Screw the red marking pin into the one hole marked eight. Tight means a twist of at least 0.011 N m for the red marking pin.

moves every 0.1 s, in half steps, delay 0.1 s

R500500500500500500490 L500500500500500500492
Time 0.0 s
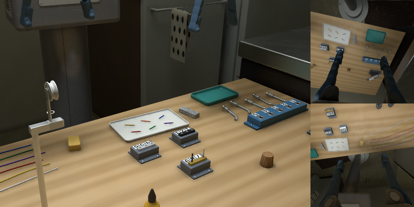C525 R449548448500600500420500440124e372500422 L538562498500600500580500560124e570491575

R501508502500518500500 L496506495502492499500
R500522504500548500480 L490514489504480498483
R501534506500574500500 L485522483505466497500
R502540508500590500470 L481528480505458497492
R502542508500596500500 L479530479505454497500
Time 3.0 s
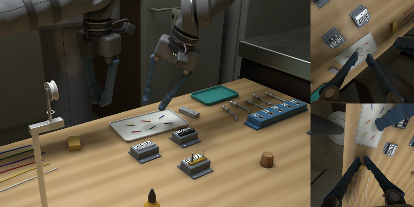C525 R469600459500600500573500431010e394546424 L497604468463593503408462509027e568522532

R534528506500598500500 L462518490500454509500
R532526507500594500500 L464518491500456509500e504522509
R525520506500574500500 L472514493501466506500
R515512504499542498500
hold
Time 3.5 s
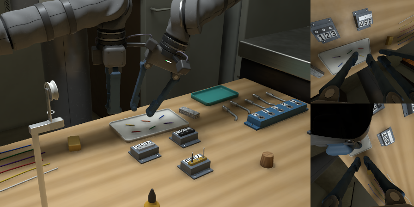C525 R475605460499600500521500402010e400553427 L490608466459591492411458483027e568526534

hold
hold
R502502499500500500500 L500502500499500503491
R510510502 L498506501497500512500
R522518505 L498510501494500525482
R532528507 L499516503493500537500
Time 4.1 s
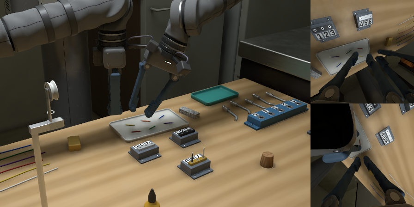C525 R476606460500600500519500402010e401555428 L490608466455589491413455483016e569529536

R537534507 L499518503491500545490
R529538504 L497520504490500549500
R520538504 L498520501489500550500
R510528502 L497518499491500546500
L499516498491498540500
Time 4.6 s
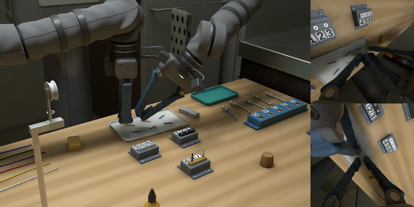C525 R482613461500600500519500402010e405559431 L489612467429569487432428487000e571544548

L497510499493498528500
hold
hold
L500500500
hold
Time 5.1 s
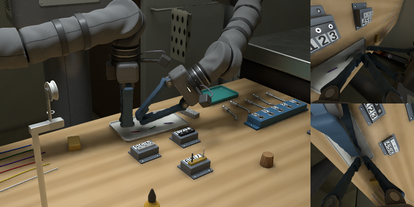C525 R482614461500600500519500402010e405559431 L489614467419557484444418489000e570549551

hold
hold
R504508503500502500500 L499506489500502500500
R509516505 L499514480
R509522505500502500500 L499518476
R505522502 L499518480500502500500
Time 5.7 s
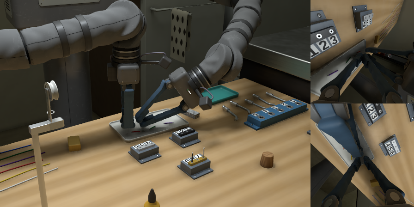C525 R483616462500600500519500402010e406560431 L489615465419557485444418490000e569550549

R500520500 L501514488
R500518500 L500510496
R500514500 L502508499
R500510500 L500506500
hold
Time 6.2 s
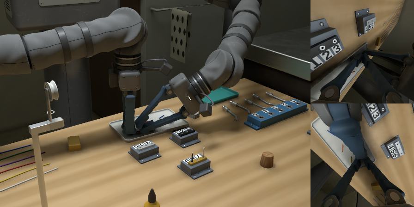C525 R484620462500600500518500402010e406562433 L489618463419557485444418490000e568552546

R499504498 L500504500
hold
R500502500 L503502501
hold
hold
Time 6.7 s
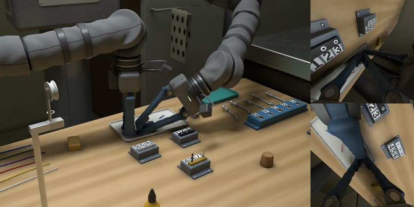C525 R484620462500600500518500402010e406563433 L490618463419557485444418490000e568552546

hold
hold
hold
L500502500
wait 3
R500504500500500500490
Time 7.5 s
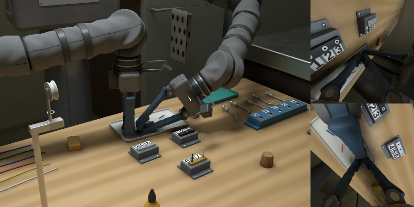C525 R484620462500600500518500402010e406563433 L490618463419557485444418490000e568552546

R500506500
hold
hold
hold
hold
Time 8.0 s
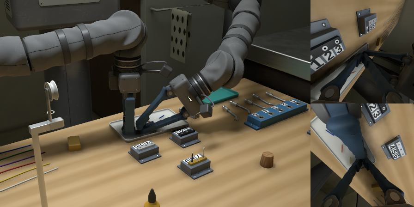C525 R484621462500600500518500402001e406563433 L490618463419557485444418490000e568552546

hold
L502496499
L504492500504498498510
R500496500 L509488500516482497506
R500490500501500497500 L513486500533466495508
R500480500501500493500 L516484501548448494500
R500476500503500488500 L519482502558438492509
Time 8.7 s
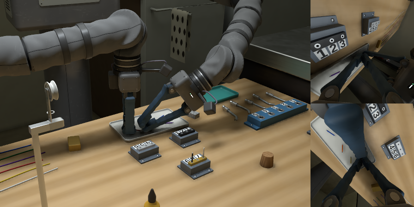C525 R484619462502600500518500402001e405563433 L492616463423562482445423468002e570548548

R503474501505500478500 L519482502565432491500
R503474501505500469500 L520482504569428491509e513430489
R502474499508500461500 L521480503573424491500
R503474501508500456500 L521480503573422489500
R503478501509500455500 L515482504573424489500
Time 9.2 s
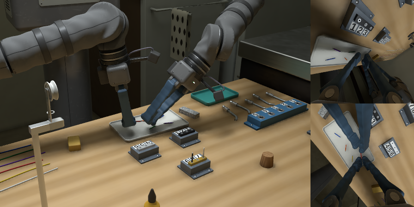C525 R484614462521598504518500402001e396567432 L496612463437575479469452418011e572537548

R503482501508500461500 L505484502568430489500
R502490499505500473500 L494490501563436492500
L488496499554444492500
L483500497535462494500
L481502498
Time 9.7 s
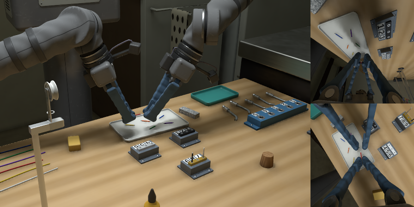C525 R485611462541591508518500402001e380576436 L495610464451587490516497401011e569525536

L484502499506494499500
hold
hold
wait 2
L496502500
L491502500
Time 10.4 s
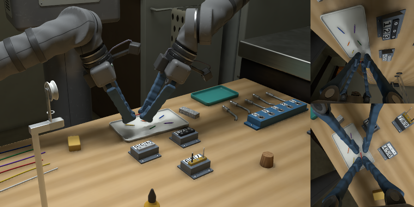C525 R484611462541591508518500402001e380576436 L493610463452587491518500402011e569525534

L489502501
hold
hold
L500502500
L500502500501500502489
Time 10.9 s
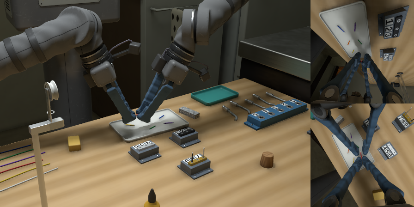C525 R485611462541591508518500402001e381576436 L492611463452587491518500402011e568525534

hold
hold
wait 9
R500500500500500500510
hold
hold
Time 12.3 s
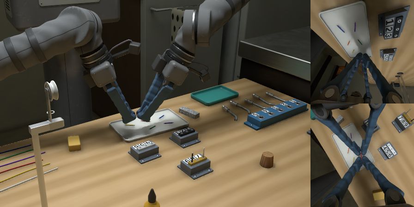C525 R485611462541591508518500402001e381576436 L492611463451587491518500402001e568526534

hold
hold
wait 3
R497500499
R493500499
R485496496
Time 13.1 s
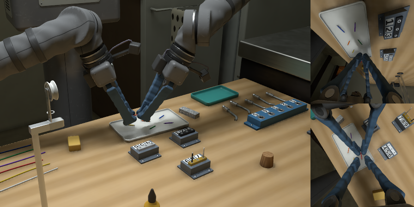C525 R484611462541591508518500402016e380576436 L492611463451587491518500402001e568526534

R476492496
R469480495
R464466495
R469448495
R475438494
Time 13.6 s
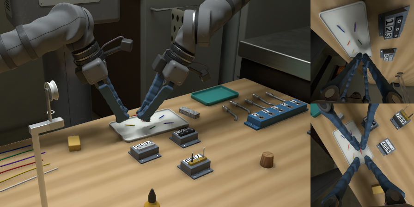C525 R479607461541591507518500402016e375573434 L492611463451587491518500402001e568526534

R485444496
R491464500500500500500
R497484499
hold
hold
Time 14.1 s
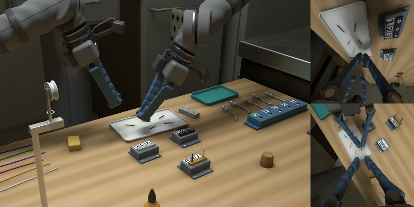C525 R476599461542591507518500402016e375569432 L492611463451587491518500402001e568526534

hold
R490472498499500507503 L502484499496520487500
R479442497499500516507 L504470500494540474500
R468410493496500524500 L512456497492560460500
R459396493496500529510 L522456491493568453500
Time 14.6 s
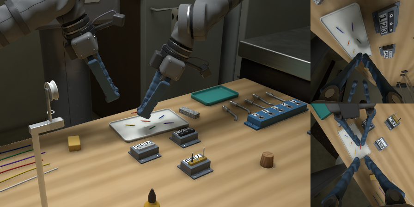C525 R473591460535593506518500402023e378562428 L492607463460592496500496400001e566519528

R449388491493500532500 L535460481492576446500e441398420
R437388488494500534500 L549466472491580444500e433398426
R424394486495500536500 L558472463480586445500
R418404486496500533500 L561476457468588449500
R418418486495502531500 L564480453457592452500
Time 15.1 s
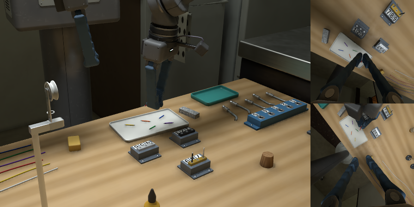C525 R460568458513599502518500402026e383536420 L502600457497600497442496419001e555500516

R425432487495502527503 L562484450451592455500
R449456491498500519503 L561488448448592461500
R473478495501500511503 L559494447445592469500
R493494499501500506503 L553498450442590481500e579556604
L547500455441586493500e595602636
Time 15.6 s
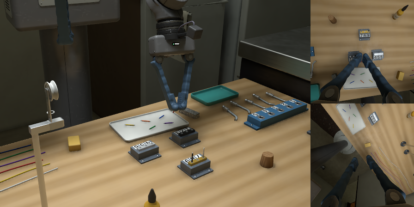C525 R450559456501600500517500402029e380524419 L515598446508590456403497476001e560497526

L544502458443582501500e590628650
R500500500500500500500 L544502463446576504500e567620639
L542504468451568504500
L538504473455558504500e519534557
L528500480466540503500e505502524
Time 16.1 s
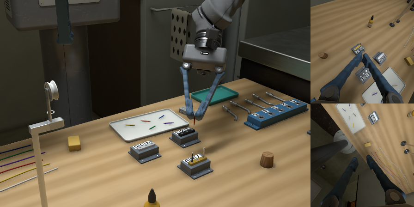C525 R450559456500600500517500402029e381524419 L523599439475568431405498532001e573516550

L518498487e501494506
L509498496492508502500e500496500
hold
L502500499
hold
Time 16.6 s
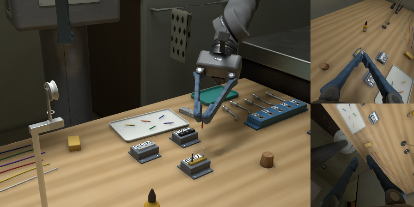C525 R450559456500600500517500402029e381524419 L526598437468562428409500541001e573515550

hold
L498500481
L492500461
L489500441
L487502433
L487510433
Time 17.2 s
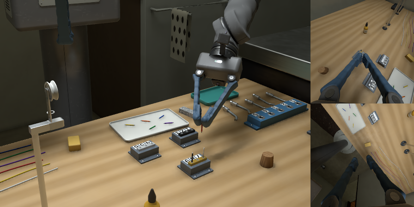C525 R450559456500600500517500402029e381524419 L525599432468562428409500541001e572514545

L486522435
L490536452
L493542468
L497534486
L499518494
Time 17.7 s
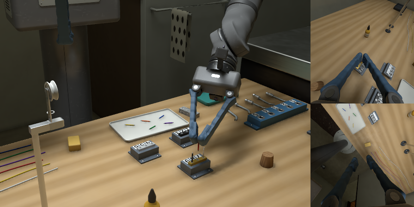C525 R450559456500600500517500402029e381524419 L522604420468562429409500541001e567517532

hold
hold
hold
L500504504
L502506508
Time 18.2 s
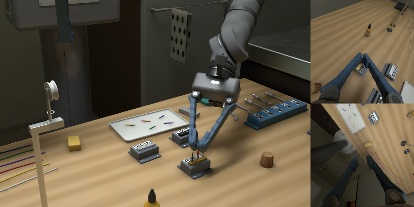C525 R450559456500600500517500402029e381524419 L522606419468562428409500541001e567520532

L502508508
hold
L501504502
L500504500
L500504500
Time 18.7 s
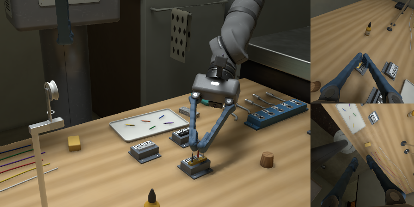C525 R450559456500600500517500402029e381524419 L522607420468562428409500541001e568522533

L500504500
L500504500
L500506500
hold
L498504501
